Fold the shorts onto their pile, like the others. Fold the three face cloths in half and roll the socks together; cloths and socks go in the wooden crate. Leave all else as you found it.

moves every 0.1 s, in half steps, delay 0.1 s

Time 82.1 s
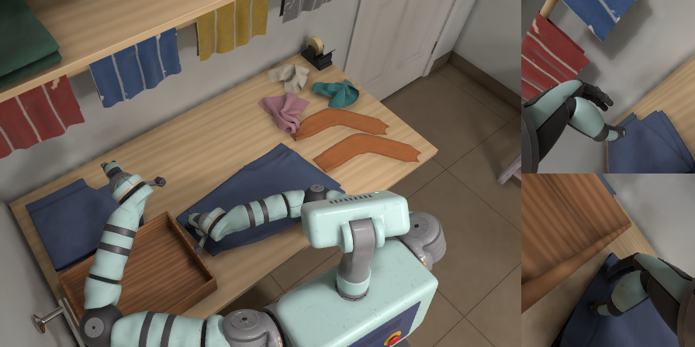C556 R457809401500600500431500572044t513511604i518568605m503568605e546765405 L410746407477594526563534430040t512487605i518435605m503434605e423736309

hold
hold
Rm500501500
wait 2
Rt500505500i500495500m500495500
hold
Ri500495500
Rt500505500i500494500m500495500
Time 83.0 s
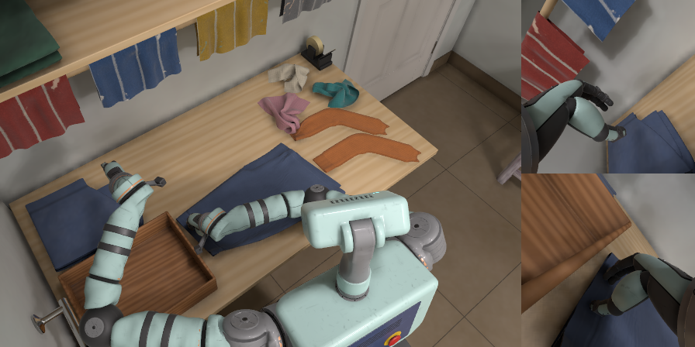C556 R457810401500600500431500572039t513513604i518564606m503565605e546765405 L410746407477594525563534430040t512487605i518435605m503434605e423736309

Ri500494500
Ri500494500m500496500
Rt500505500i500494500m500496500
Ri500493500m500496501
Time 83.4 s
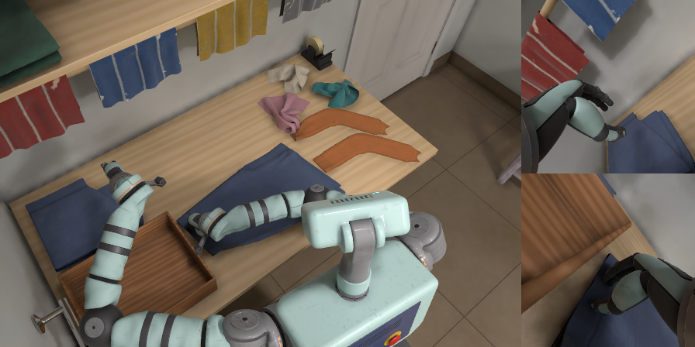C556 R457810401500600500431500572033t512514605i518559606m503561605e546765405 L409746407477594525563534430040t512487605i518435605m503434605e423736309

Rt500505500i500493500m500496501
Rt500506500i500492499m500495500
Rt501506500i500492499m500494500
Rt501506500i500493500m500494500
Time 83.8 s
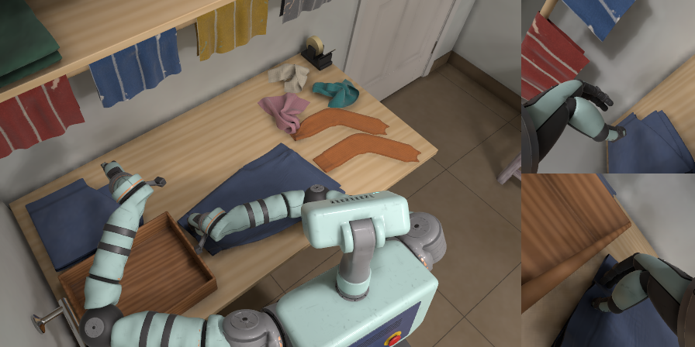C556 R457809401500600500431500572024t512517605i518552606m503556605e546765405 L410746407477594525563534430040t512487605i518435605m503434605e423736309

Rt500507500i500494500m500495500
Rt500507500i500493500m500494500
Rt500508500i500492499m500494500
Rt501504499i500492498m500494500
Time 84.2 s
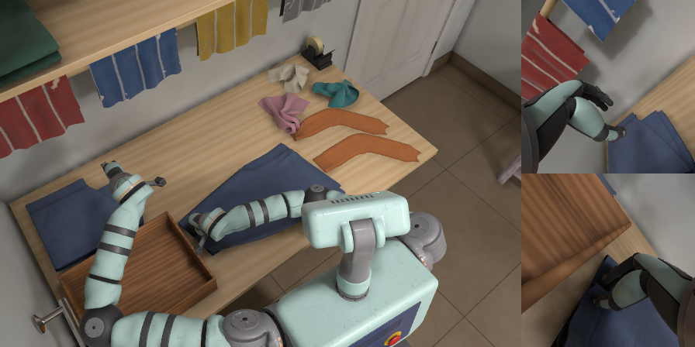C556 R457809401500600500431500572015t512521606i518546606m503550606e546765405 L410746407477594525563534430040t512487605i518435605m503434605e423736309

Ri499493498m500494499
Rm500493499
Ri499498499m500493499
Rt501511498i499495498m500497498
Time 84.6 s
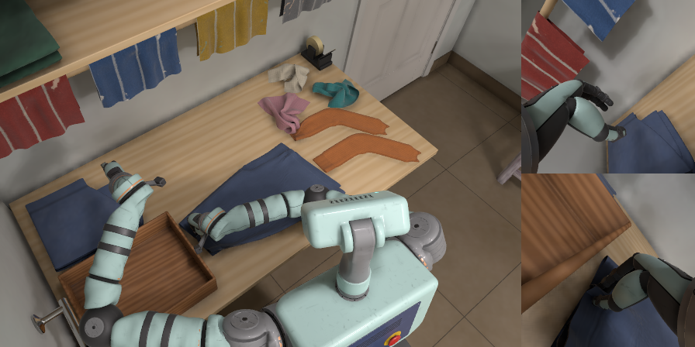C556 R457809401500600500431500572011t512520605i518541605m503545606e546765405 L409746407477594525563534430040t512487605i518435605m503434605e423736309

Rt502524493i498487494m501494496
R504502498t504535486i497480489m501491494
Rt505537483i497478487m501489494
hold
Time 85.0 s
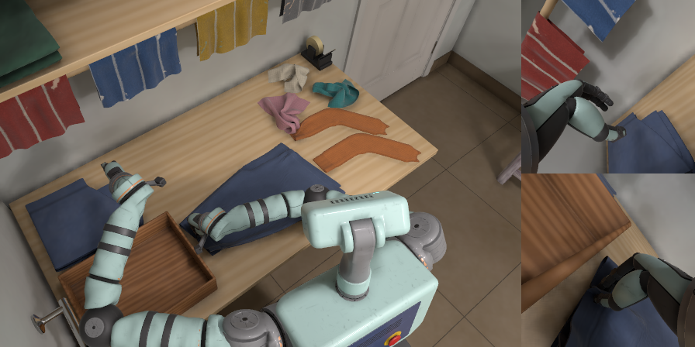C556 R457809401500600500431500572005t512524605i518539605m504544605e546765405 L410746407477594525563534430040t512487605i518435605m503434605e423736309

Ri496478487m500489494
Rt505536482i496477486m499489494
Rm498488494
Rt505537482
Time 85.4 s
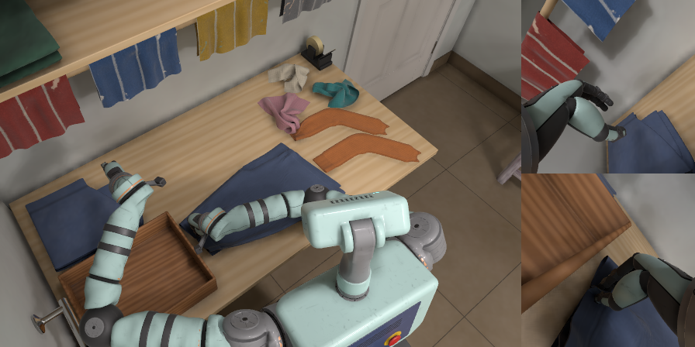C556 R457809401500600500431500572004t512524605i518539605m503543604e546765404 L409746407477594525563534430040t512487605i518435605m503434605e423736309

Rm502488494
R504496500
R504488500499500503500
R505480502497500504500t506538482m502488494
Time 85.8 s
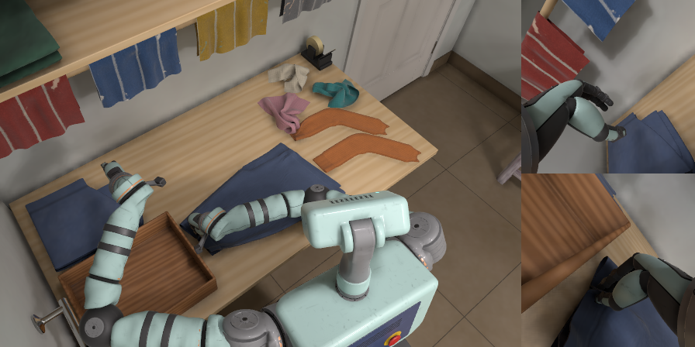C556 R457809401500600500431500572004t511524605i518539604m502542605e546765405 L409746407477594525563534430040t512487605i518435605m503434605e423736309

R508472503497500504500m503488494
R507466501497500504500
R507466501497500504500m501486492
R507468501496500502500
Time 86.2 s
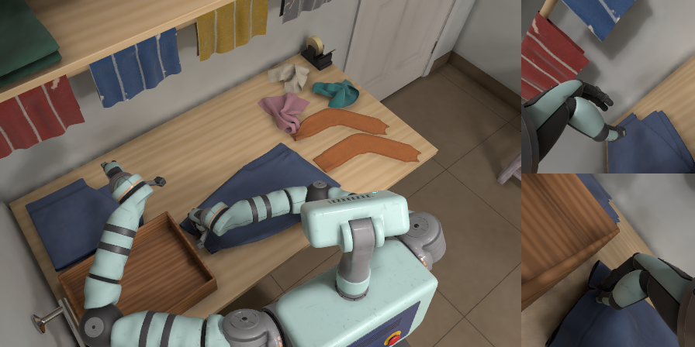C556 R458803401497600498431500572003t511525605i518539604m504543606e548764407 L409746407477594525563534430040t512487605i518435605m503434605e423736309

R505472502496500502500
R504480500
hold
hold
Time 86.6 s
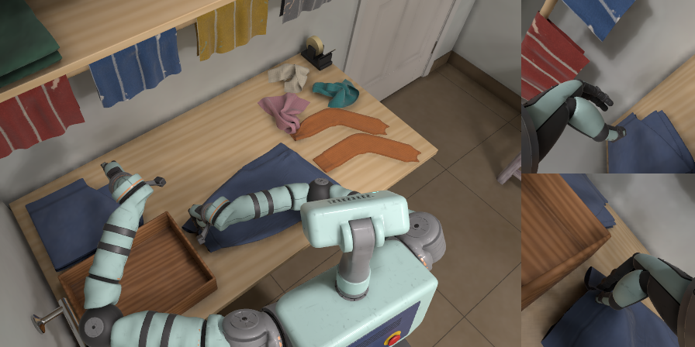C556 R459799402496600496431500572003t511525605i518539604m504543606e549763409 L409746407477594525563534430040t512487605i518435605m503434605e423736309

hold
hold
hold
R505496502
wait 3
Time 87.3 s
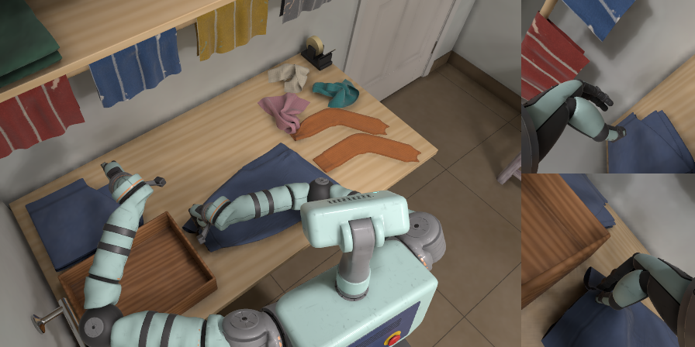C556 R459799402496600496431500572003t511525605i518539604m504543606e549763409 L409746407477594525563534430040t512487605i518435605m503434605e423736309

R504482500497500504500
R504464500495500507500
R505454502491500509500
R505448502489500510500
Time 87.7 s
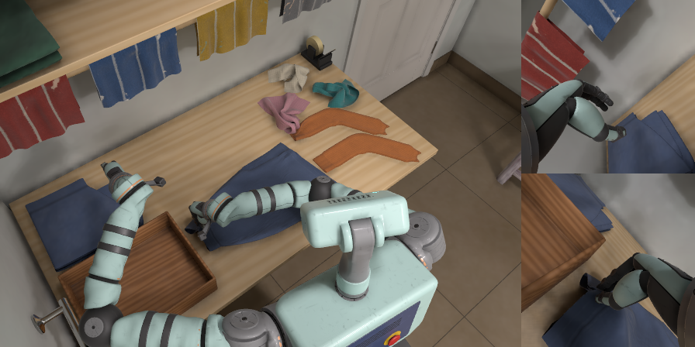C556 R459794402493600493431500572003t511525605i518539604m504543606e550763410 L409746407477594525563534430040t512487605i518435605m503434605e423736309

R508444503490498512500
R509442504489498513500e511482521
R509440504487500514500
R510440506487500514500
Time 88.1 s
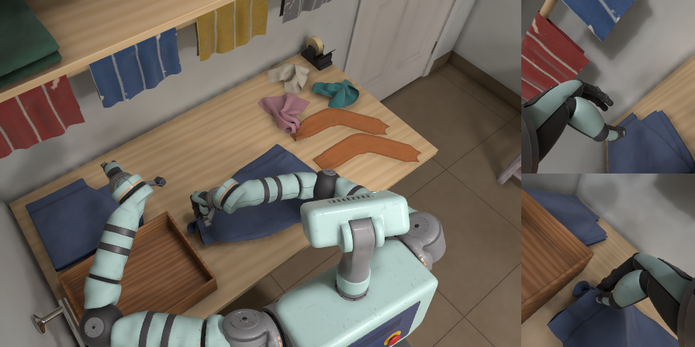C556 R460782403484597485430500572003t511525605i518539604m504543606e552760414 L409746407477594525563534430040t512487605i518435605m503434605e423736309

R514442510487500514500e520482526
R519444515485500515500e526482527
R521448518485500515500
R524454519489500513500
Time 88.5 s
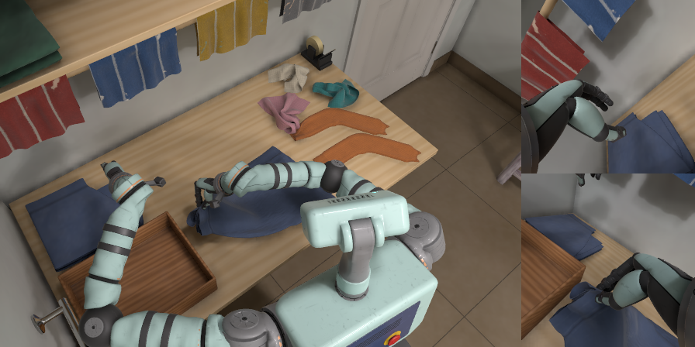C556 R463770405473593475431500572003t511525605i518539604m504543606e557756420 L409746407477594526563534430040t512487605i518435605m503434605e423736309

R521462518489500510500
R517468516491500509500
R511480508
R507492501498500501500
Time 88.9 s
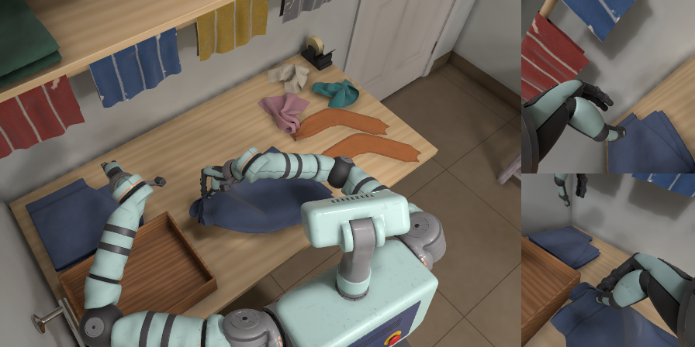C556 R466763409466589468431499572003t511525605i518539604m504543606e563756423 L409746407477594525563534430040t512487605i518435605m503434605e423736309

hold
hold
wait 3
R514494510497498504500
R526490525495498507500
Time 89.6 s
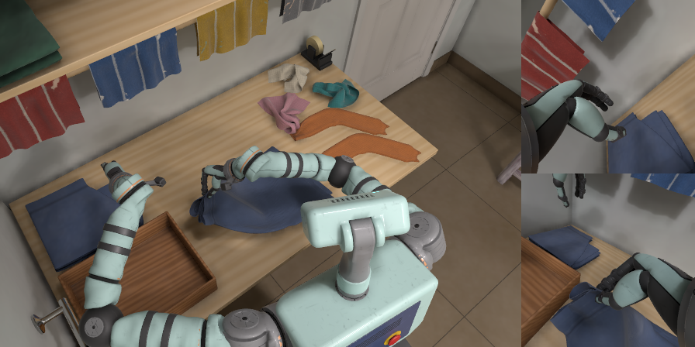C556 R466763409466588468431500572003t511525605i518539604m504543606e563756424 L409746407477594525563534430040t512487605i518435605m503434605e423736309

R535488533495500507500 L504496500
R538490534494500505500
R539490536492498506500
R543492539493498508500
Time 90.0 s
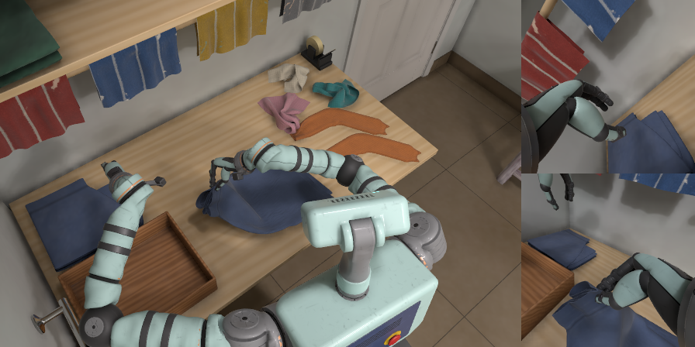C556 R473761416462585464431500572003t511525605i518539604m504543606e571759427 L410746408477594525563534430040t512487605i518435605m503434605e423736309

R545492542491500509500
R546494546491500509500
R549494547491498509500
R550496548489498510500
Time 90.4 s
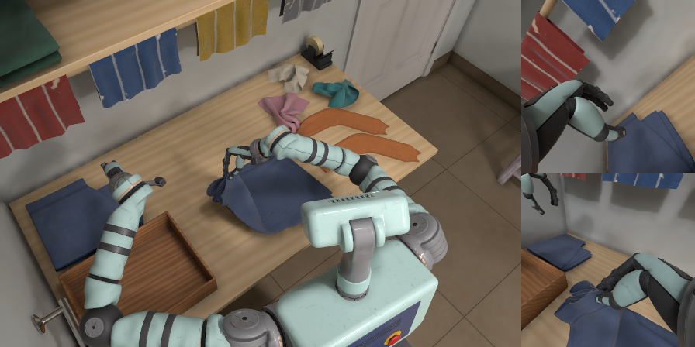C556 R482760425457580458430500572003t511525605i518539604m504543606e582763430 L409746407477594526563534430040t512487605i518435605m503434605e423736309

R550496548489500510500
R550498548489500510500e544524497
R551500550489498510500e540526495
R552504552489498510500
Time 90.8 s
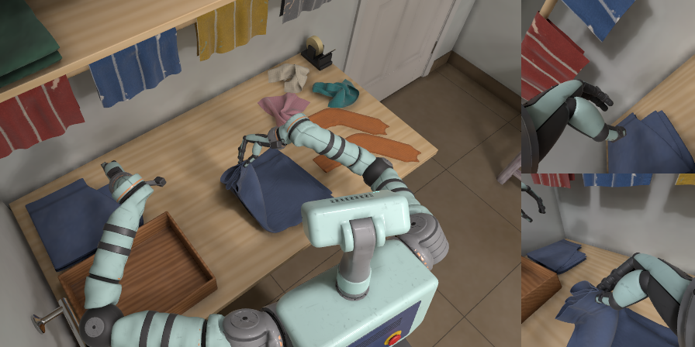C556 R492760436451573452430500571003t511525605i518539604m504543606e594767430 L410746407477594525563534430040t512487605i518435605m503434605e423736309

R551514550489498513500
R551524550489498513500
R549534551488500511500
R548540549489500510500
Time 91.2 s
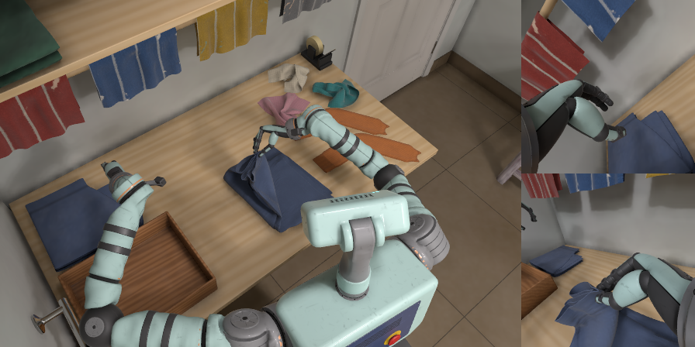C556 R503763447446563445429500570003t511525605i518539604m504543606e603772428 L410746407477594525563534430040t512487605i518435605m503434605e423736309

R546542546489498510500
R543544543489498510500
R542542541489500510500
R541540540491500509500
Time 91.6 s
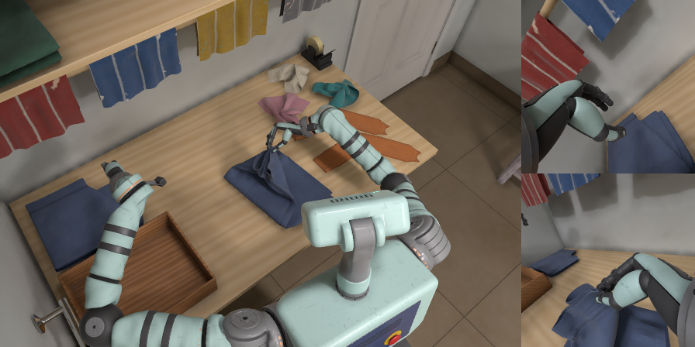C556 R513773458441553439428500569003t511525605i518539604m504543606e608778424 L410746407477594525563534430040t512487605i518435605m503434605e423736309

R536538535493500508500
R533536533493500508500
R532536531494500505500
R530536527494500505500
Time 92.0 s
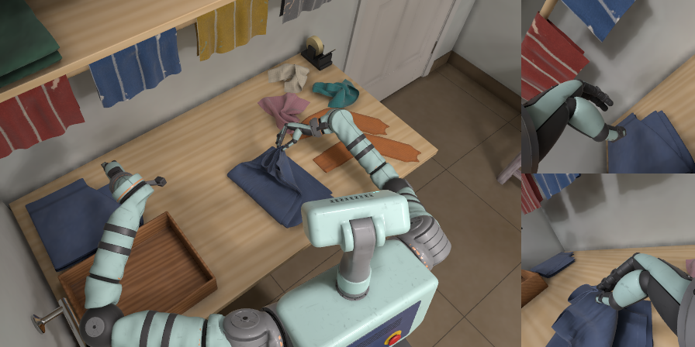C556 R521782466438545436428499569003t511525605i518539604m504543606e609781422 L410746407477594525563534430040t512487605i518435605m503434605e423736309

R528534524496500505500
R525532521496500505500
R522528520496500505500
R518524518497502504500
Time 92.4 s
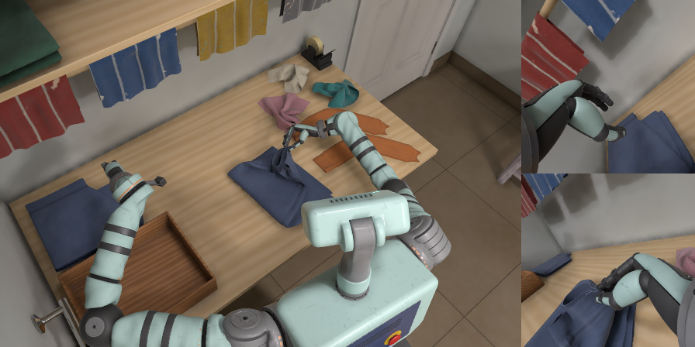C556 R527790472436539434428499569003t510525605i518539604m504543606e608782422 L410746408477594525563534430040t512487605i518435605m503434605e423736309

R512512510498502501500
hold
hold
hold
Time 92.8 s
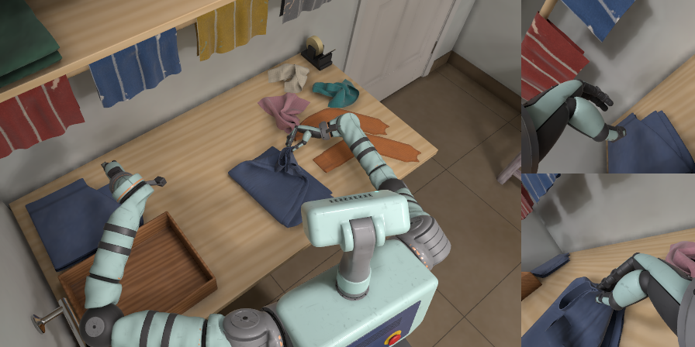C556 R530794475435537433428500570003t510525605i518539604m504543606e606781422 L410746408477594525563534430040t512487605i518435605m503434605e423736309

R506502503
R512510510
R515514512499500503500
R516516514
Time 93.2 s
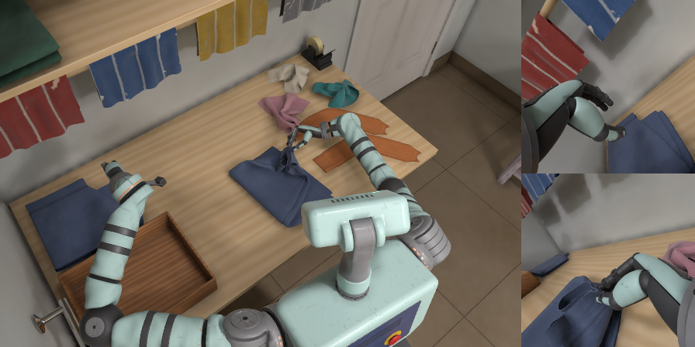C556 R531795476435537433428500570003t510525605i518539604m504543606e606781422 L410746407477594525563534430040t512487605i518435605m503434605e423736309

R517518516
R520518517498500501500
R520518517
R517516516
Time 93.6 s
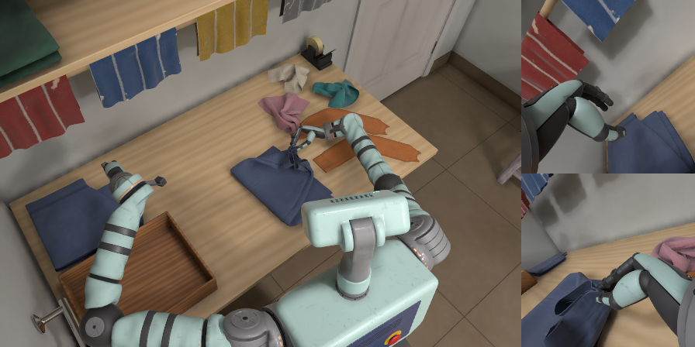C556 R534800480435535433428500570003t510525605i518539604m504543606e603778425 L410746407477594525563534430040t512487605i518435605m503434605e423736309

R515514512500500500500
R513510507
R507502501
hold
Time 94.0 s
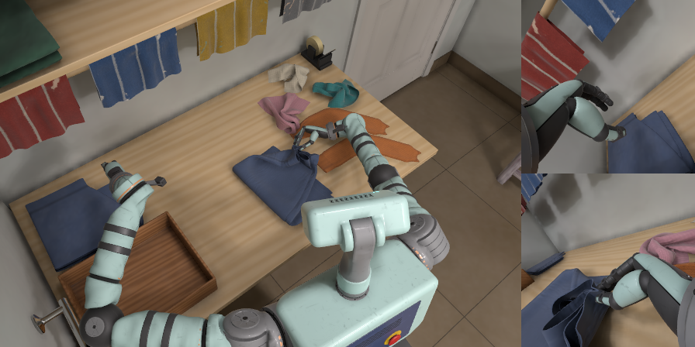C556 R538804484435534433428500570003t510525605i518539604m504543606e597771429 L410746408477594525563534430040t512487605i518435605m503434605e423736309

hold
hold
hold
R502496495500500500500t506533485i497482490m500490494
Rt504515495i500502500m499505499
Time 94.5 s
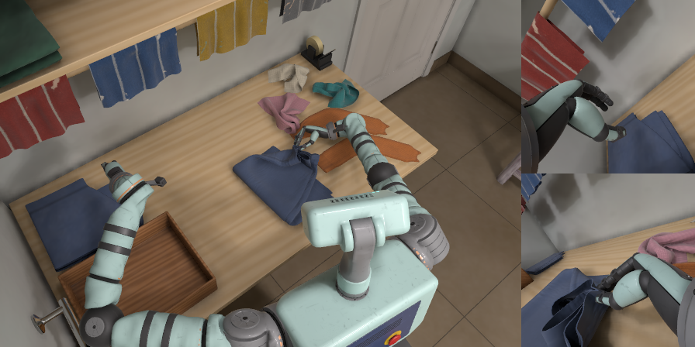C556 R538804484435535433428500570003t510525605i518539604m504543606e597770429 L410746407477594525563534430040t512487605i518435605m503434605e423736309

Rt503491500i501523502m500517500
Rt502482500i500528501m500526500
Rt501477500i499524499m502522499
Rt501482499i499515498m501513499
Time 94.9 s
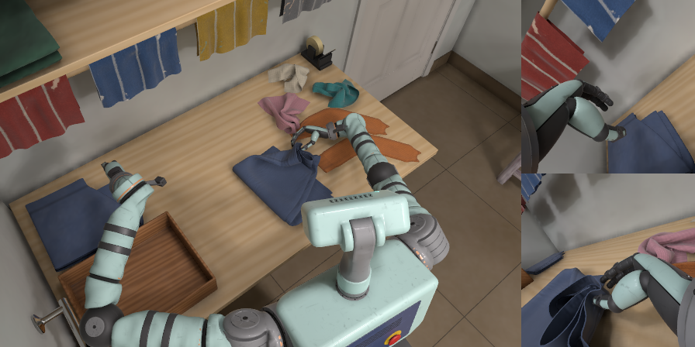C556 R538804484435535433428500570033t512516605i519561606m502563606e597770429 L410746408477594525563534430040t512487605i518435605m503434605e423736309

Rt500494500i499506499
Rt500500501m500501500
Rt500502500
Rt500502500
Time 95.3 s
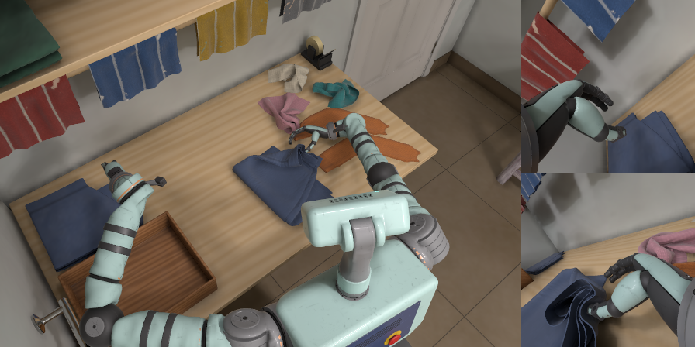C556 R538804484435535433428500570051t513507605i517571605m504571605e597770429 L410746408477594525563534430040t512487605i518435605m503434605e423736309

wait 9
R509492500502500499500e481464515
R512492501e481462515
Re492484506
R502494495
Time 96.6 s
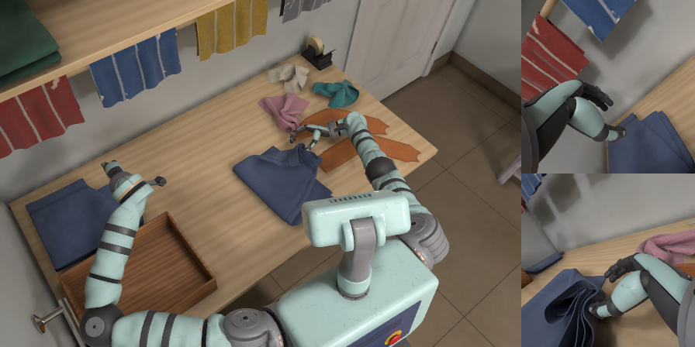C556 R539804485435535433428500570050t513508604i517571605m504571605e595765431 L410746408477594525563534430040t512487605i518435605m503434605e423736309

hold
hold
hold
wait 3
R508492498508500494500
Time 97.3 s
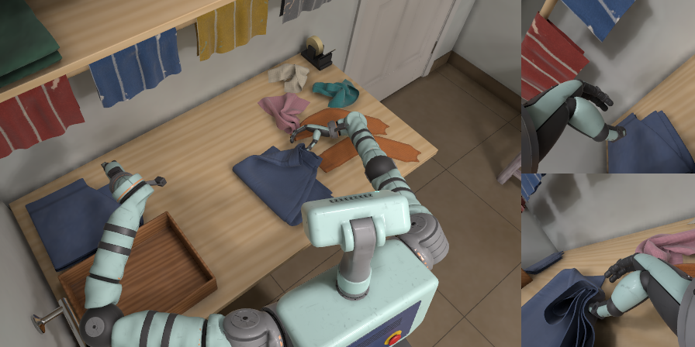C556 R539804485435535433428500570050t513508604i517571605m504571605e594765431 L410746408477594525563534430040t512487605i518435605m503434605e423736309

R514490502513500486500
R517486502518500482500
R517480502523500479500e535522489
R516474501525504478500
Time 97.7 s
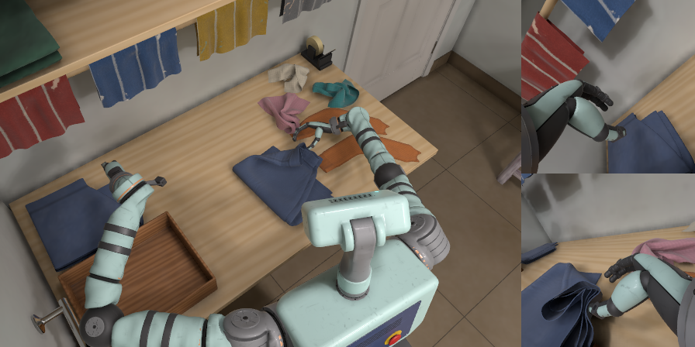C556 R542802486440550437428500569050t513508604i517571605m504571605e602770429 L410746408477594525563534430040t512487605i518435605m503434605e423736309

R515468499526506480500
R517462493527506482500
R515456490527506482500
R513456486522506486500
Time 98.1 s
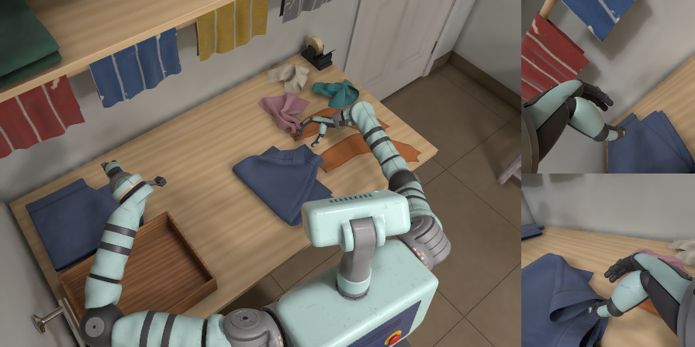C556 R546797487448570452431498572050t513508604i517571605m504571605e614775425 L410746408477594525563534430040t512487605i518435605m503434605e423736309

R510460488517506489500
R505476493510502493500
hold
R501496497
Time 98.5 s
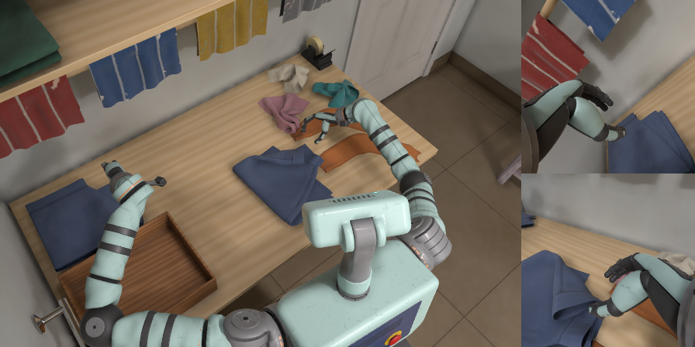C556 R547791485452579462433495574050t513508604i517571605m504571605e621774424 L410746407477594525563534430040t512487605i518435605m503434605e423736309

hold
R500496496500502500500t500503500i500497500m500497500
R497496486505506497500t500505500i500495500m500495500
R492496472511508492500i500495500m500495500
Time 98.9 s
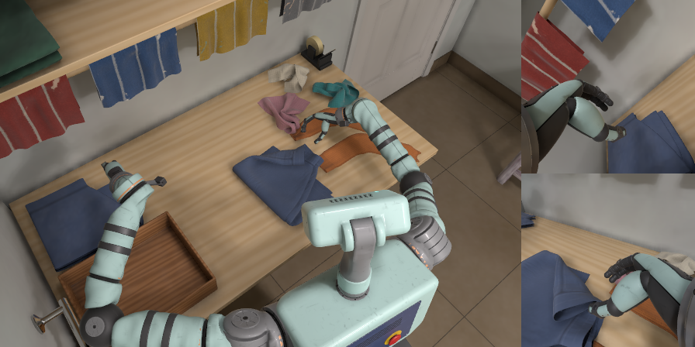C556 R547790485452579463434495575047t513509604i517569605m504570605e621774424 L410746408477594525563534430040t512487605i518435605m503434605e423736309

R490496463514510488500t500504500i500495500m500495500
R488496459516514487500t500504500i501495500m500495500
R487496457518516486500t500504500i501495500m500495500
R486498456519516485500t500504500i500495500m500495500
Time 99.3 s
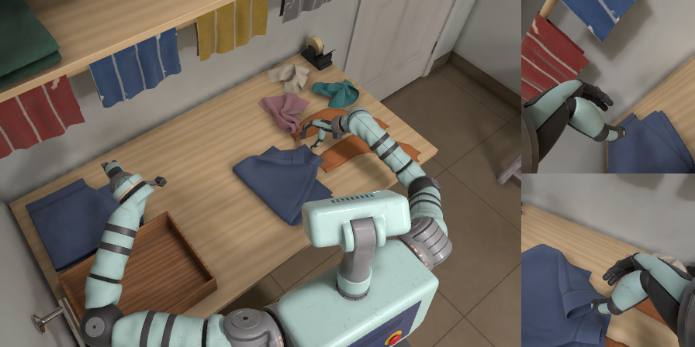C556 R545791477457587477441492580036t513515605i518563605m504563605e628776420 L410746407477594525563534430040t512487605i518435605m503434605e423736309

R483498455519516484500t500504500i500496500m500495500
R483498455520516483500t500504500i500496500m500495500
R486500456522518482500t500504500i500496500m500495500
R485500458522520482500t500504500i500496500m500495500
